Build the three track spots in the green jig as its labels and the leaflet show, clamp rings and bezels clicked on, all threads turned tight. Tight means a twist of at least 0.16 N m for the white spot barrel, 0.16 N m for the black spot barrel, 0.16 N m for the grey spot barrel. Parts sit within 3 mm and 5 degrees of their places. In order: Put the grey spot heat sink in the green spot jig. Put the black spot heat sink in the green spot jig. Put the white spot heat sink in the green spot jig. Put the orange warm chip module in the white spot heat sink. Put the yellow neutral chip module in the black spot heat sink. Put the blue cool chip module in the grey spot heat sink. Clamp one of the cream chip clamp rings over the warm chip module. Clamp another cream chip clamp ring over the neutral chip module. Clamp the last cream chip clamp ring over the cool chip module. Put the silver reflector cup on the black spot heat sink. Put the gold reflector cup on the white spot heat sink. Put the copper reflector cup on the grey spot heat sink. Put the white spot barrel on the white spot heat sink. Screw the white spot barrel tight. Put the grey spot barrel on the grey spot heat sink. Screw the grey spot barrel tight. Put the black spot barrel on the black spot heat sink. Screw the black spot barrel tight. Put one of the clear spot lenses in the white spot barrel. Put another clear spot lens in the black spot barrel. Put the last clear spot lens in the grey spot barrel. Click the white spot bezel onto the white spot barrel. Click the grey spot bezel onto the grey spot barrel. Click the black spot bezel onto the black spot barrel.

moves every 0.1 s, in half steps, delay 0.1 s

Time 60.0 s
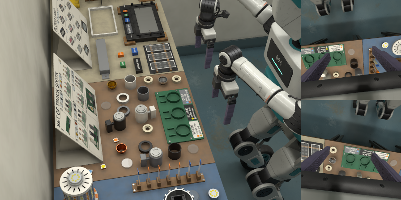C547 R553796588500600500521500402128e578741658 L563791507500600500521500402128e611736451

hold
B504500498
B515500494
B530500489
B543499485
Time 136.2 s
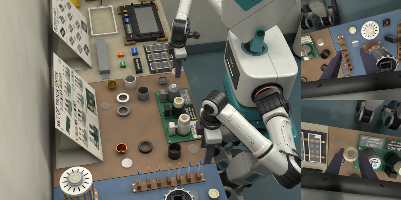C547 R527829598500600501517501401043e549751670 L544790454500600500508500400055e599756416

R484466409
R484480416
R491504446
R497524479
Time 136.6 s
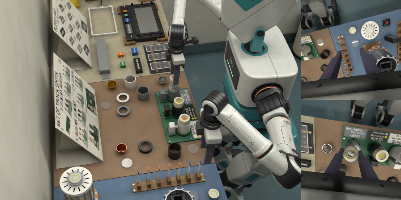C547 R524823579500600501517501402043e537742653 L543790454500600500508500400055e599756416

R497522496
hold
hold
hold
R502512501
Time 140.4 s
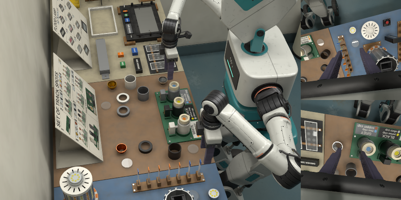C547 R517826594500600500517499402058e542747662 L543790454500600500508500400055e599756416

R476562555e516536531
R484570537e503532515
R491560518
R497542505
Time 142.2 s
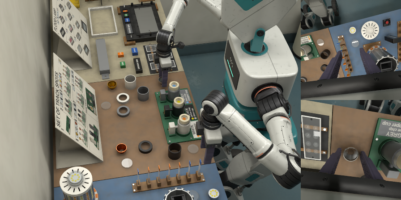C547 R512850605500600500517500402058e545759669 L543790454500600500508500400055e599756416

hold
hold
hold
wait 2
R500480500
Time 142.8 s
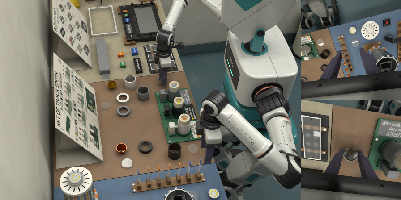C547 R512850605500600500517500402044e545759669 L543790454500600500508500400055e599756416

R501456498
R503430490e508468497
R505412480e505458491
R512408463e495456479
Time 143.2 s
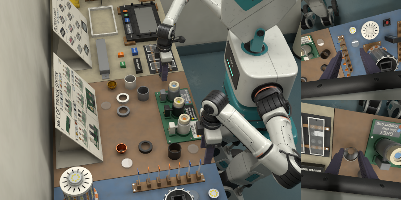C547 R512839604499600500517500401044e546756669 L543790454500600500508500400055e599756416

R517414448e485456468
R522430430e474454453
R526446414e465456440
R528466404e460462428
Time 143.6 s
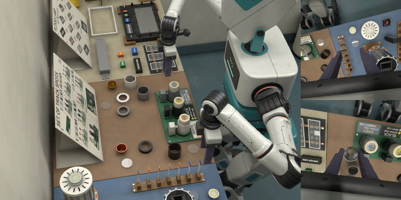C547 R516821591499600500517500401044e543746663 L544790454500600500508500400055e599756416

R530480401e459468421
R531488399e462472416
R531494399e467476411
R530502401e470482409
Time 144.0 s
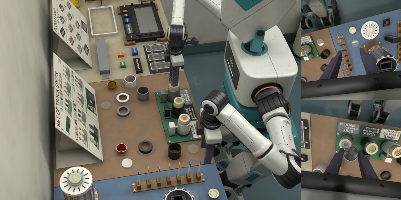C547 R523817570500600501517501402044e535738645 L543790454500600500508500400055e599756416

R527510411e475490416
R516522441e483502444
R507530477e489510477
R502522496
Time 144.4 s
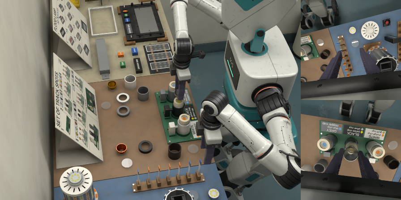C547 R528820554500600501517501402044e529735627 L544790454500600500508500400055e599756416

R500508500
hold
hold
R499508502
R499518502
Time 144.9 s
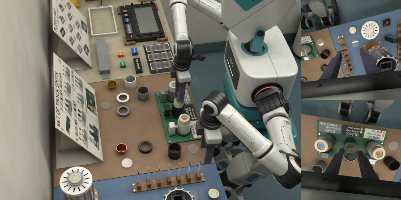C547 R528822553500600500517500402044e528736627 L543790454500600500508500400055e599756416

R500520500
R500516500
R500510500
R500506500
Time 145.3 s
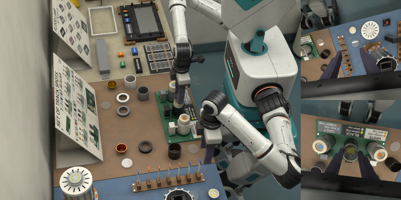C547 R528826554500600500517500402044e527738626 L543790454500600500508500400055e599756416

hold
hold
R500500500500500500511
hold
hold
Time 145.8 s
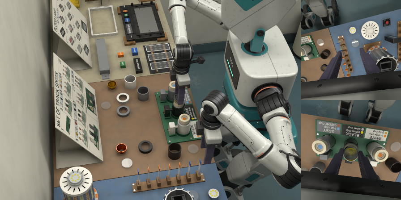C547 R528826554500600500517500402044e527738626 L543790454500600500508500400055e599756416

hold
R500498500500500500504
R500480500
R494464504
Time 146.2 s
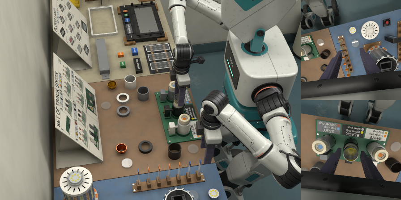C547 R528826554500600500517500402059e527738626 L543790454500600500508500400055e599756416

R465462520500502500500
R434470536501504498500
R417490548501504498500e505512538
R410510553500504500500e502518535
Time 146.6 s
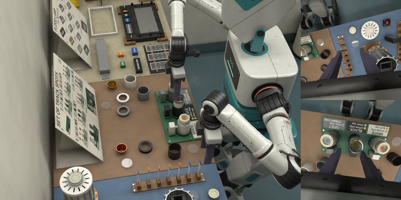C547 R520819558500600500516500401059e529738631 L544790454500600500508500400055e599756416

R408520552499506502500
R408524552502508501500
R408524552502508501500
R408524552501506503500
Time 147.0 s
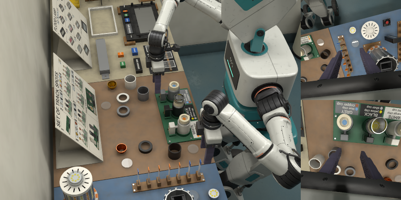C547 R501822569501600500511500401059e529743638 L544790454500600500508500400055e599756416

R410526553501508503500
R410526553499508502500e490522497
R409526550499506502500
R409524550501506503500
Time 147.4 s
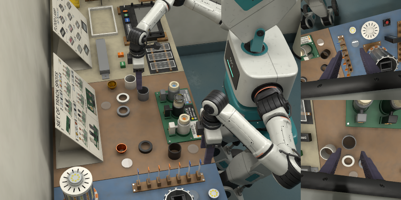C547 R481828580501600499506499400059e527750639 L543790454500600500508500400055e599756416

R409526550502506501500
R409528550502506501500
R414534546501504503500
R424538540501504503500
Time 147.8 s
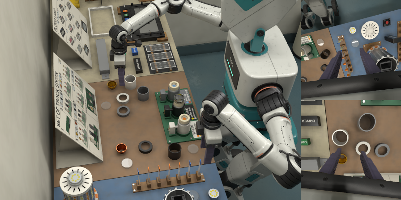C547 R461834592501600500502500400059e523757634 L543790454500600500508500400055e599756416

R452540525
R478538509
R491522500
hold
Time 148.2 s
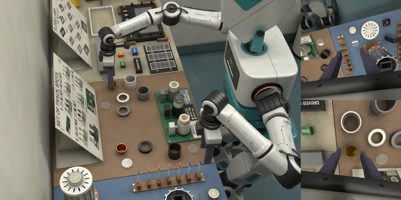C547 R451842598501600500500500400059e519766625 L543790454500600500508500400055e599756416

R499500497
hold
R500502500
R500512500
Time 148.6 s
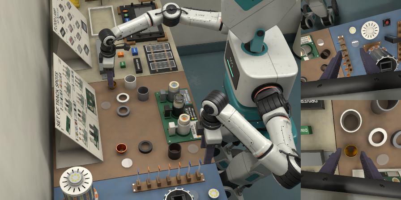C547 R450843598500600500500500400059e519766625 L543790454500600500508500400055e599756416

R501524498
R501530498
R500526500
R500518500499500502500
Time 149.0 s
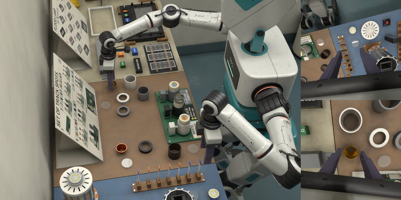C547 R450847598500600500500500400059e519768625 L543790454500600500508500400055e599756416

R500510500
hold
hold
R500500500500500500482
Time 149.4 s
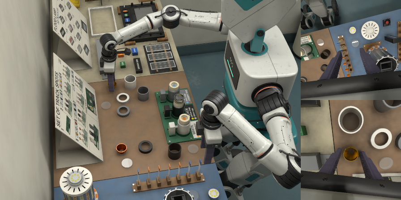C547 R450850598499600500500500400059e519769626 L543790454500600500508500400055e599756416

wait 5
R500500500500500500497
hold
hold
R504480496
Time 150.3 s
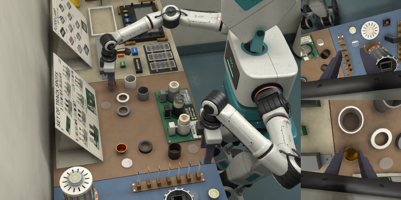C547 R450850598499600500500500400043e519769626 L543790454500600500508500400055e599756416

R512460490
R532446472
R558448451e512446529
R574454439
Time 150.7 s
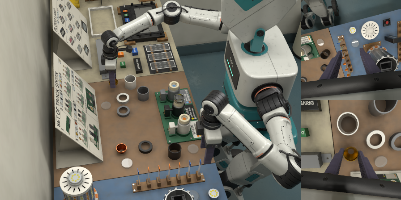C547 R454843595499600500500500400043e520764629 L543790454500600500508500400055e599756416

R581462433
R583470430
R584474428
R584474428499500497500
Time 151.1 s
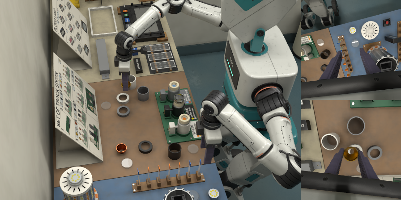C547 R473834579499600500500500400043e524753633 L543790454500600500508500400055e599756416

R584474428
R585474429e504468475
R585474429e505466469
R584474428e504470466
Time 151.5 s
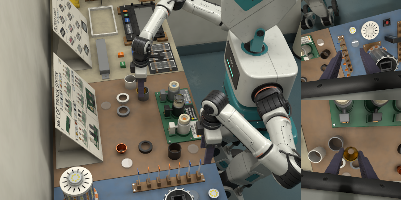C547 R489829565499600500500500400043e525748630 L543790454500600500508500400055e599756416

R583474430e502474461
R583474430e503474454
R583476430e506474449
R585478429e508474444
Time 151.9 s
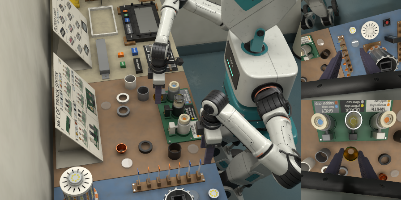C547 R507823550499600500500500400043e525741622 L543790454500600500508500400055e599756416

R584478428
R582484432
R575492437
R551512456
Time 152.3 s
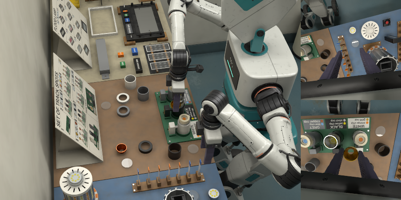C547 R525818535499600500500500400043e528736608 L544790454500600500508500400055e599756416

R523526480
R507522495
hold
hold
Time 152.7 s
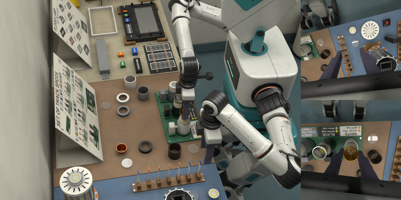C547 R532822529500600500500500400043e528736602 L543790454500600500508500400055e599756416

hold
R499510502
R499520502
R500520500
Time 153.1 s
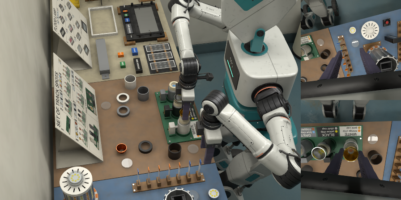C547 R532823529500600500500500400043e528737602 L544790454500600500508500400055e599756416

R500514500
R500510500
R500506500
hold
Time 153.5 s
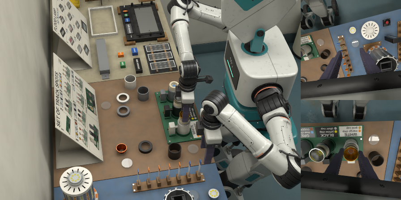C547 R532826529500600500500500400043e527738601 L543790454500600500508500400055e599756416

hold
R500500500500500500511 L484510510500500500504
R500498500 L464520522500502500500
R500480500e507484504 L441534537500504500500
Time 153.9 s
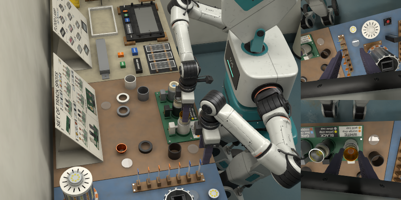C547 R532826529500600500500500400043e527739601 L541791456500600500508500400056e598756416

R501458507 L425544547499506502500
R497442537 L417550552500508504500
R496440570 L414552555500508504500e431468530
R496448592 L413550557500508504500
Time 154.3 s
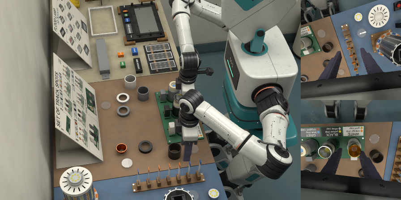C547 R532817534499600500500500400054e528734606 L525801466499600500503500400059e586749421

R497460604501498498500 L411550556500510504500
R496468610501496498500e524494611 L411552556502510505500
R498472611 L411550556502510505500
R498474611503498499500 L414550555502510505500
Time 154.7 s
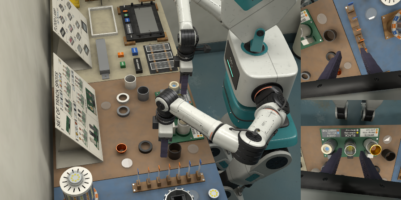C547 R531808557500600499502499400054e532731629 L506812478498600500496500400059e569745430

R495476612503496499500 L411550556502510505500e428506558
R495476612e551520602 L411550556502510505500
R497474613503496499500e558524597 L412550554499510506500
R497474613e561532592 L414552555500510504500
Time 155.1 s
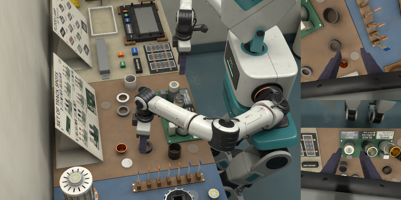C547 R530803581500600499504499400054e542735653 L487823490496600501489500401059e552746443

R497476613503498499500e563540584 L414554555502508505500
R495476612503498499500e565542576 L417556552502506505500
R495474612503496499500e566544565 L425558545500506504500
R495474612 L452554529
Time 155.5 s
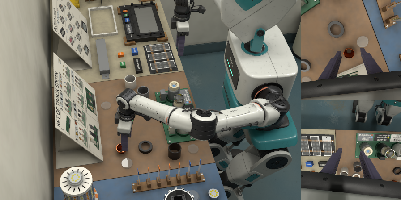C547 R529797605500600499506499400054e556743672 L470835501495600501483500401059e538754459

R495476612503498499500 L478544513
R497474608 L493524501
R497476604503498499500
R496482583e540518518 L498500499
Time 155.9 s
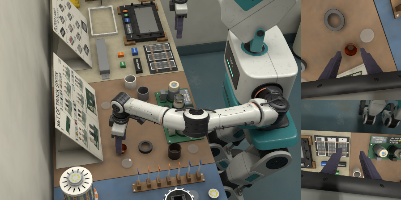C547 R529791631500600499508499400054e572757684 L465843504493600501482500402059e534761466

R498488557e535500511
R498492530e518496505
R499498511502500501500e506498501
L500500500
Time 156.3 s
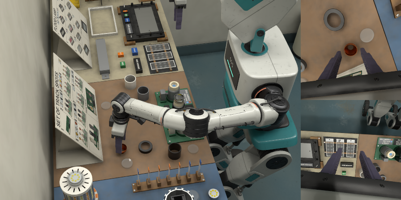C547 R528790639500600499508499400054e576757686 L465843503493600501482500402059e534761466

hold
L500502500
L500514500
L502526501
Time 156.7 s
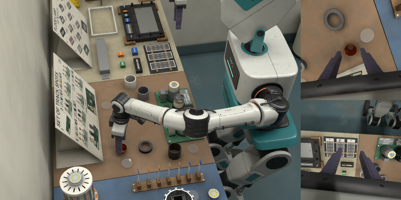C547 R528790639500600499508499400054e577757686 L465843503493600501482500402059e534761466

L502528501
L500524500
L500518500
L500510500
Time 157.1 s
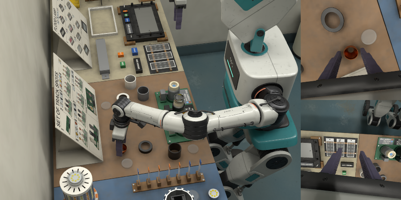C547 R528790639500600499508499400054e577757686 L465849503493600501482500402059e533764466

L500504500
hold
L500500500500500500482
hold
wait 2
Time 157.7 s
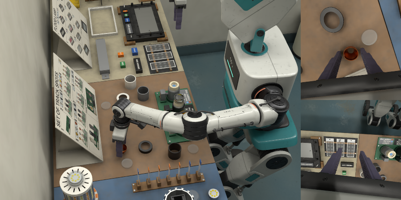C547 R528790639500600499508499400054e577757686 L465850504493600501482500402059e533764466

hold
hold
hold
L500500500502500501496
hold
